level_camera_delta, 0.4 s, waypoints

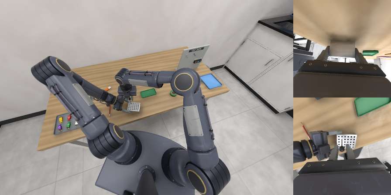R -120 598 369, 0 100 1, 100 0 2, 25. L -136 707 356, 75 65 -7, 9 0 100, 75. Camera 738, 0 84 54, 100 0 0

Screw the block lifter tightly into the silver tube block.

R500500501500421500500 L501501500500500500490
